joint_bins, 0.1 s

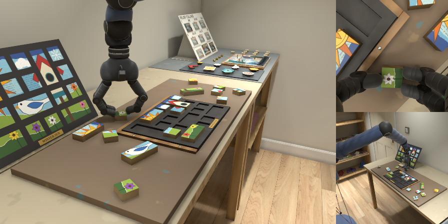R joints -37 121 5 92 -53 23 105, 664 -753 837, 0 0 -100, 99 11 1, 30, tips 0 -27 158, 15 26 160, -15 25 159. Torso joints 591. Base. Camera 594 104 1190, -8 -92 -38, -100 8 3

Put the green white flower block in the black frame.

133 128 125 130 128 130 119 43 128 128 128 128 127 128 128 127 128 128 128 128 128
